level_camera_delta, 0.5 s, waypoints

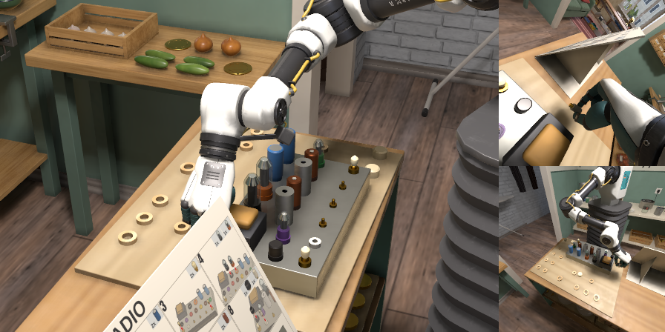R -58 767 983, -9 100 1, -16 0 -99, 3, tips 17 34 124, 17 59 126, 6 45 63, -10 43 56, -22 42 51. Base. Camera 882, 0 53 85, 100 0 0

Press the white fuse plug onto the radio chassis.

R452524533501573502497t502515495i502485495m500500501r500500500l501499500 B500500500
